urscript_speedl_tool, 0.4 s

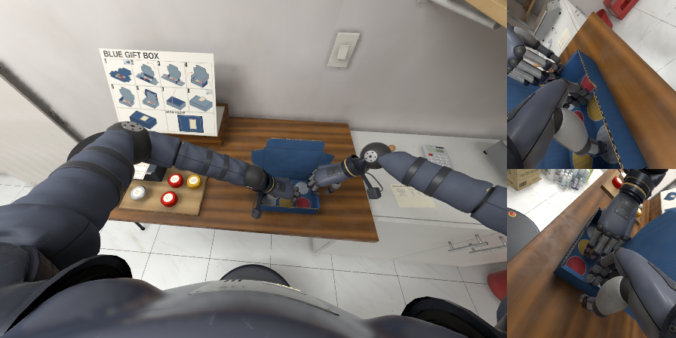R 244 618 306, 9 100 0, -99 8 6, 21, tips 14 26 124, 21 61 123, 4 63 123, -12 68 121, -27 70 109. L 105 670 301, 3 98 18, -100 2 5, 75, tips 12 -2 124, 19 -92 125, 4 -92 125, -12 -94 122, -28 -95 107. Base. Head 7 57. Camera 1546, 0 84 55, 100 0 0

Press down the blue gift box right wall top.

speedl(in_tool([0.000, -0.024, -0.075, -0.05, 0.07, 0.07]), a=5) # right
rq_move(94) # right
set_thumb([0.001, -0.034, 0.001]) # right
set_index([-0.001, 0.048, -0.003]) # right
set_middle([0.001, 0.045, 0.000]) # right
set_ring([0.000, 0.032, 0.001]) # right
set_little([0.000, 0.034, 0.002]) # right
speedl(in_tool([0.000, 0.000, 0.000, 0.00, 0.00, 0.00]), a=5) # left
rq_move(52) # left
set_thumb([0.000, 0.000, 0.000]) # left
set_index([0.000, 0.000, 0.000]) # left
set_middle([0.000, 0.000, 0.000]) # left
set_ring([0.000, 0.000, 0.000]) # left
set_little([0.000, 0.000, 0.000]) # left
set_base([0.000, 0.000, 0.000])
set_head([0.00, 0.00])
